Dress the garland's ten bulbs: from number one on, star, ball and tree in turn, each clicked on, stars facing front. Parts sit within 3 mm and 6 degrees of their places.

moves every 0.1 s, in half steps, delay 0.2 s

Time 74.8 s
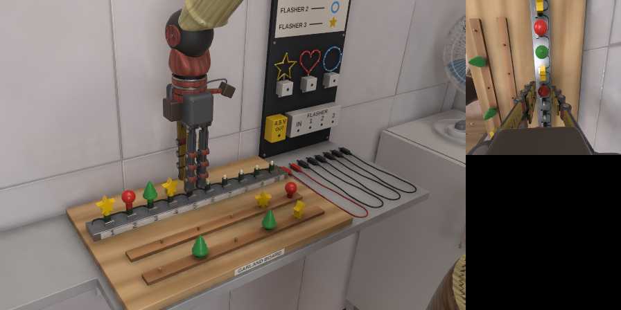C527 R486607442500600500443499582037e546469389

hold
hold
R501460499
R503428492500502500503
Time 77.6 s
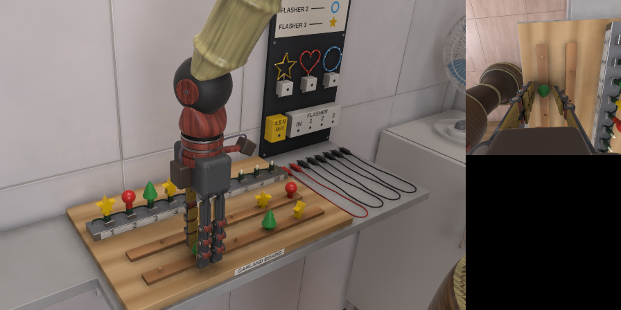C527 R494616399500600500443500582043e546460370

R503496500
hold
hold
hold
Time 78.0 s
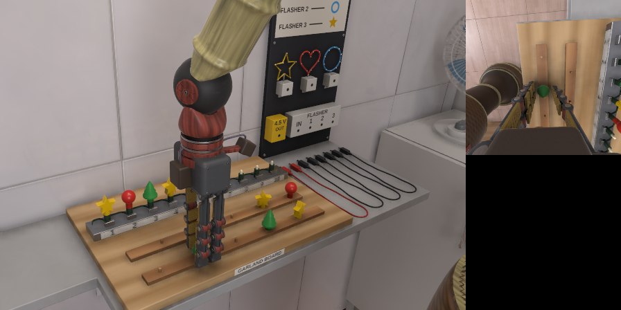C527 R494616399500600500443500582034e546460370

hold
hold
hold
hold
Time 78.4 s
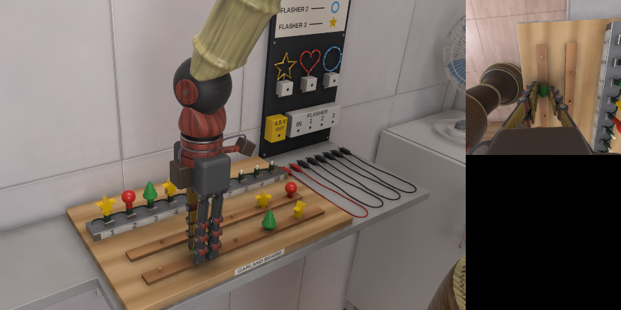C527 R494616399500600500443500582024e546460370

R503496497500500500490
hold
R503496500
hold
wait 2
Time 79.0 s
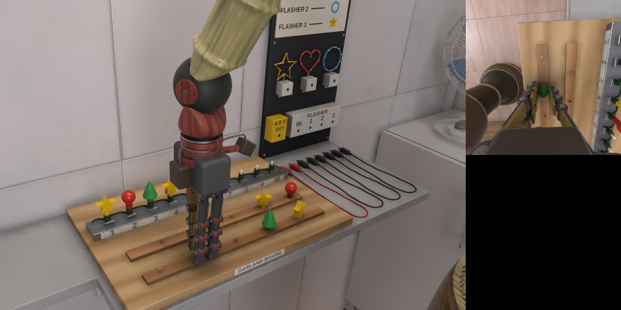C527 R494616399500600500443500582023e546460370

hold
R501474499
R501450504
R501434534
R505438568
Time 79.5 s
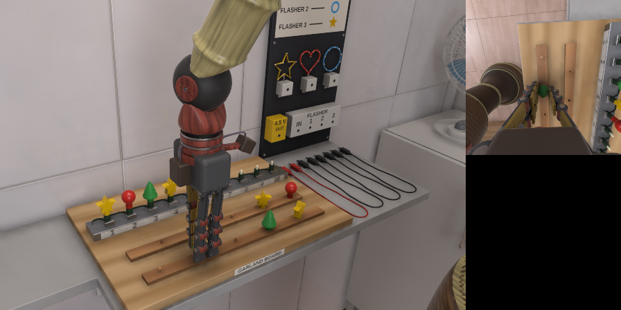C527 R494613399500600500443500582023e547460370

R503448594
R501460603
R501468603
R501472603
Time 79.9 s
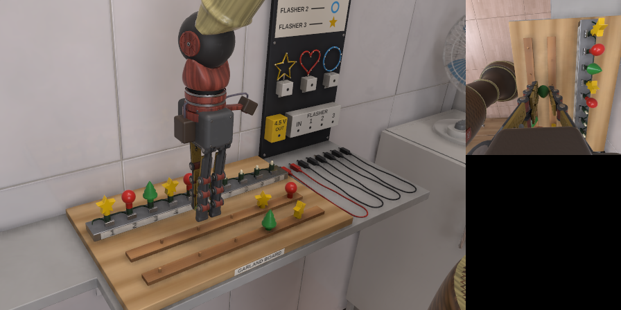C527 R494602413499600499443500582023e553455373

R502478605
R502484605
R503492594
R503496575
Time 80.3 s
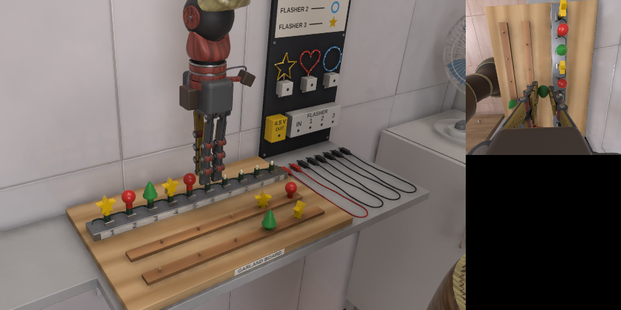C527 R494597435500600499443501582023e554458382

R502504541
R503510513
R503508497
R502500496501500501500
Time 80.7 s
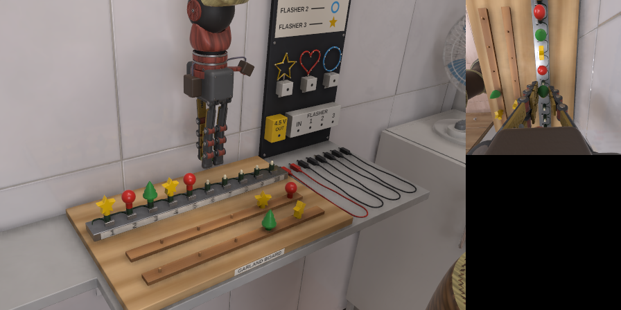C527 R494598449500600499443501582023e554463390

hold
hold
R504520499
R504540499
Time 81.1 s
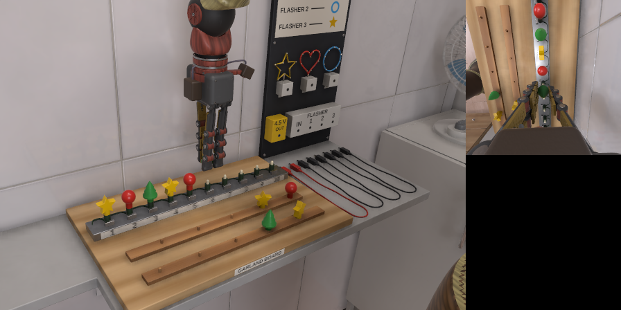C527 R494599448499600500443500582023e553464390

R504542499
R501522501
R503512497
R503508497
